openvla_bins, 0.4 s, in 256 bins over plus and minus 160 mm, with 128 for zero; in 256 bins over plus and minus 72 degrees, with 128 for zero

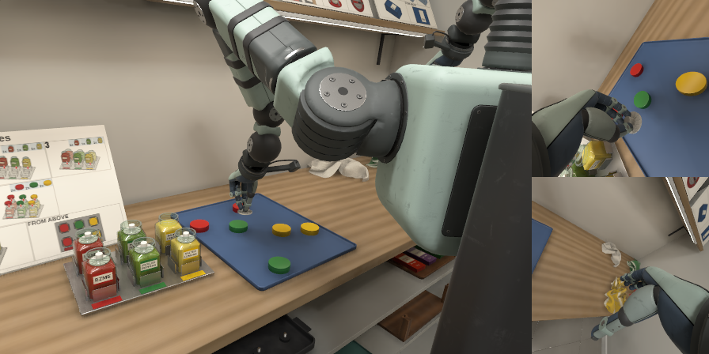R 391 -190 896, -7 94 33, -4 -33 94, 81, tips 13 -10 103, 18 89 104, 3 90 105, -11 90 102. L -53 71 915, -7 95 32, 50 31 -81, 2, tips 12 -31 104, 21 -49 105, 5 -42 103, -9 -36 47. Base. Camera 485, 7 -94 -33

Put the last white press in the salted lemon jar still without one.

127 128 128 128 128 128 255 128 128 128 128 128 128 128 128 128 128 128 128 49 115 104 128 127 128 0 128 128 128 128 129 128 128 128 128 128 128 128 128 128 128
